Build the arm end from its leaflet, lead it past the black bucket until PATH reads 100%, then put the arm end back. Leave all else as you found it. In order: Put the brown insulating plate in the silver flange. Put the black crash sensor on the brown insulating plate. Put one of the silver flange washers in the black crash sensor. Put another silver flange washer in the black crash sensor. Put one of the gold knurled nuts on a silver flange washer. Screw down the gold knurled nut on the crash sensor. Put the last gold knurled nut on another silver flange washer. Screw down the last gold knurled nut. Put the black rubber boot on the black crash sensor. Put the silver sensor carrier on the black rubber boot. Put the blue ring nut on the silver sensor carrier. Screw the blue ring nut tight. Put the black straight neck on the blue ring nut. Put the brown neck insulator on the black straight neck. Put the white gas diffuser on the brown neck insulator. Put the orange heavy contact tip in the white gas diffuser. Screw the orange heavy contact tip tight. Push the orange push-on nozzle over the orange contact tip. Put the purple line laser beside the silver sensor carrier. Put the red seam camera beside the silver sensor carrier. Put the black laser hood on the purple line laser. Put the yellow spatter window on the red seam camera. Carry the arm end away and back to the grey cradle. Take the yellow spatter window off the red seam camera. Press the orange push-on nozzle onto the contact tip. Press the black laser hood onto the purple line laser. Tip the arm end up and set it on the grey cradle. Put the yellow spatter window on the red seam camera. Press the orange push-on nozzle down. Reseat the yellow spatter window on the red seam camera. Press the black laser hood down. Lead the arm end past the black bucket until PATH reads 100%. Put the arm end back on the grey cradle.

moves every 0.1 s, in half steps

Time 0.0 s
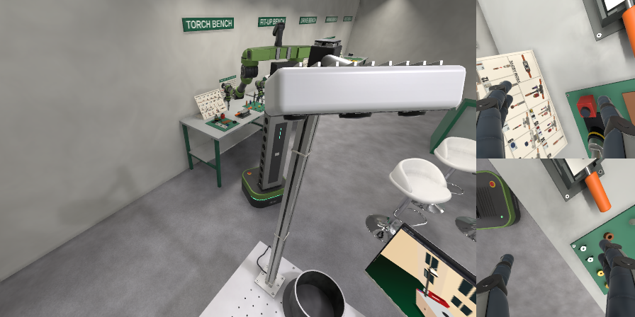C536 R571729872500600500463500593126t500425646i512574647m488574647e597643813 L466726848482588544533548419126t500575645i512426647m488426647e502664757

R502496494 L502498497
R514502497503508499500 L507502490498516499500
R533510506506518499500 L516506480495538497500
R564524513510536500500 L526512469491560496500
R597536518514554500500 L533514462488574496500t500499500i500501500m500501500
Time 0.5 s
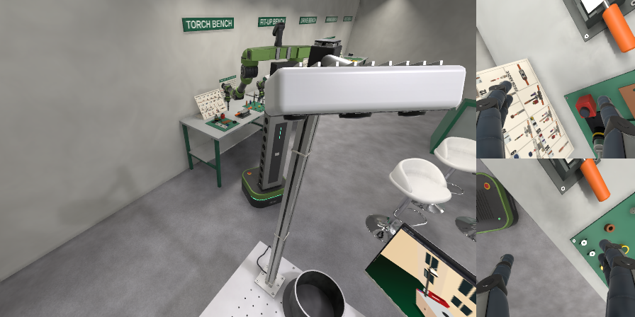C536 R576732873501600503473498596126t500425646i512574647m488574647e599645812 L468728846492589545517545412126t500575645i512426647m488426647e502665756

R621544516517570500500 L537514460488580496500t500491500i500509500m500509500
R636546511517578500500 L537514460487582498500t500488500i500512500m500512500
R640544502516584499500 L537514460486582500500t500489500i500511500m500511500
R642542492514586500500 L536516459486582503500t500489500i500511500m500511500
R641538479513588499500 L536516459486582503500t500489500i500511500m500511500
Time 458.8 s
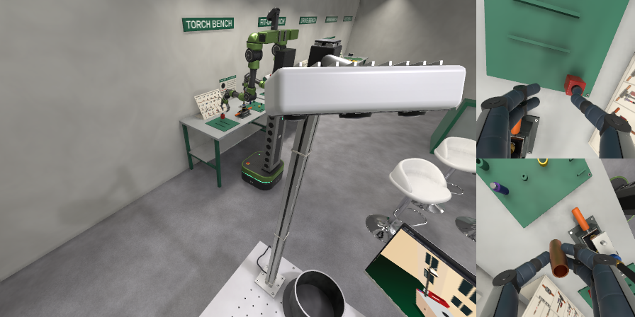C536 R524707903500600499535499407013t500486643i512516646m488515646e598665836 L462734824501600500414501552047t500532646i512468646m488469646e533665749

R483378391495500497500
R483378391
R482378393
R482380393496500499500
R483384391
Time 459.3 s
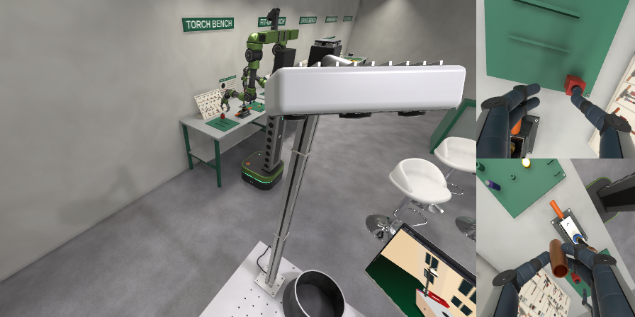C536 R520684883501600497535497407013t500486643i512516646m488515646e597665835 L462734824501600500414501552047t500532646i512468646m488469646e533665749

R484394394496500499500
R486422408
R490456427
R491482450
R496494468t500525487i500475488m500476488
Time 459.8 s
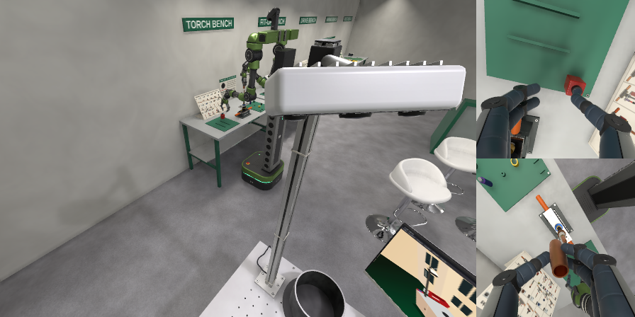C536 R518671867501600496535496407013t500486643i512516646m488515646e591664835 L462734823501600500414501552047t500532646i512468646m488469646e533665749

R498498482
R501498488
hold
hold
hold
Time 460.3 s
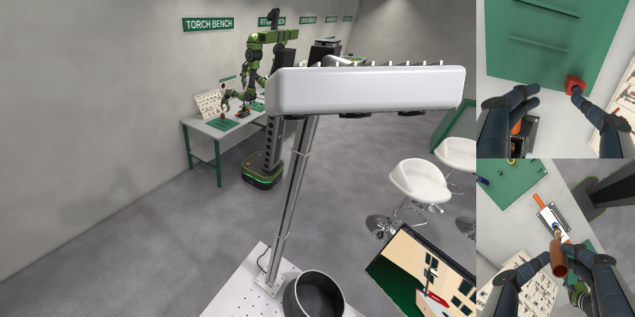C536 R517671865502600495535495407013t500485643i512516646m488514646e591664834 L462734824501600500414501552047t500532646i512468646m488469646e533665749

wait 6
R503500499
hold
hold
hold
R512502494498500499500
R518508488496500499500
R519512486
R514516490
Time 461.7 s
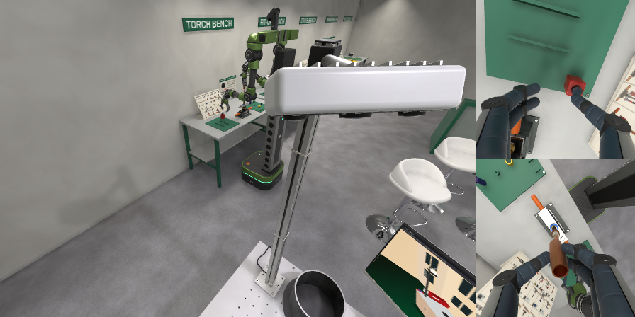C536 R519672864502600494535494407013t500485643i512516646m488515646e593664834 L462734824501600500414501552047t500532646i512468646m488469646e533665749

R509520494497500501500
R505528496
R504536498
R503544499
R503548499
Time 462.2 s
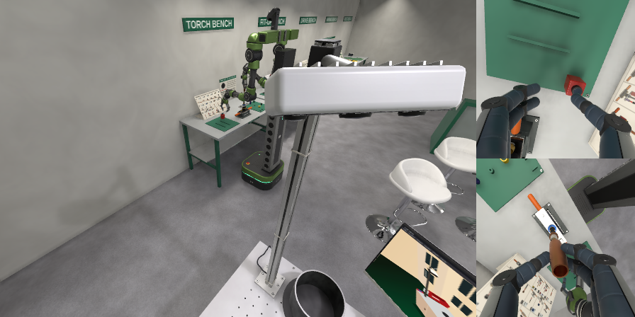C536 R520678863502600493535492407013t500485643i512516646m488514646e597665833 L462734824501600500414501552047t500532646i512468646m488469646e533665749

R503550499
R501544498t500524488i500474487
R501536498
R501524498
hold
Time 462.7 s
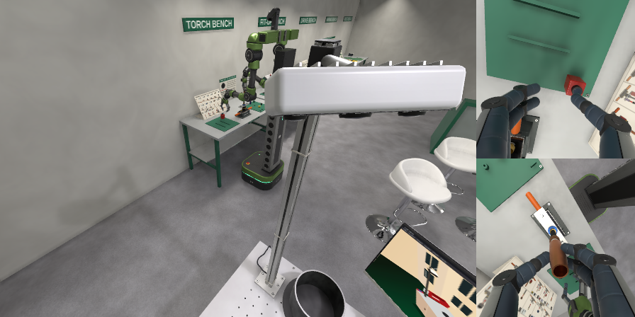C536 R520685863502600493535493407013t500485643i512516646m488514646e601665832 L462734823501600500414501552047t500532646i512468646m488469646e533665749

hold
hold
R501508498500500500500
hold
hold
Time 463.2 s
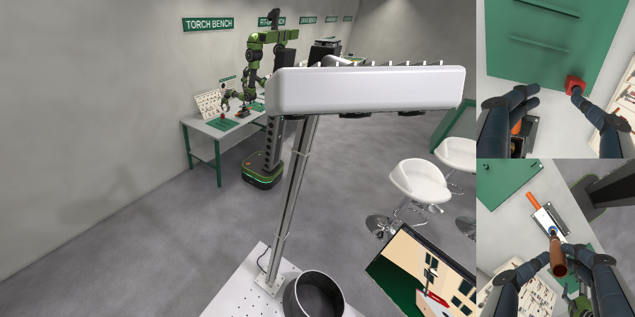C536 R520685863501600493535493407012t500485643i512516646m488514645e601665832 L462734824501600500414500552047t500532646i512468646m488469646e533665750

R499512497
R499516497
R499518497
Rt500527485i500477490m500478490
R499514497
hold
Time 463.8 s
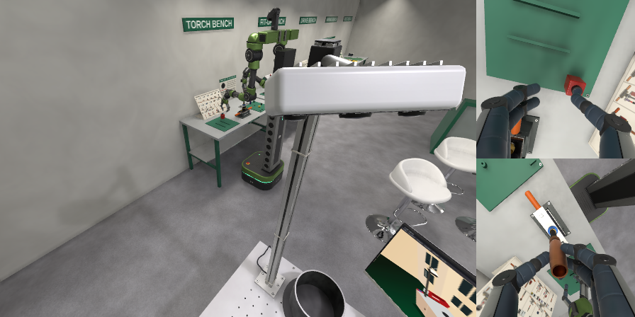C536 R519688863502600493535493407013t500485643i512516646m488514646e602665832 L462735824501600500414501552047t500532646i512468646m488469646e533665749

hold
hold
R503504499
R503510499
R503514499i500476489m500477489
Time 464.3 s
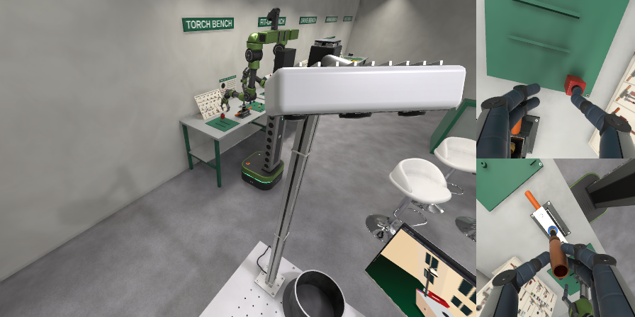C536 R519688863501600493535493407013t500486643i512516646m488514646e602665832 L462734823501600500414501552047t500532646i512468646m488469646e533665749

R503518499
R503522499
R503524499
R503528499
R503526499
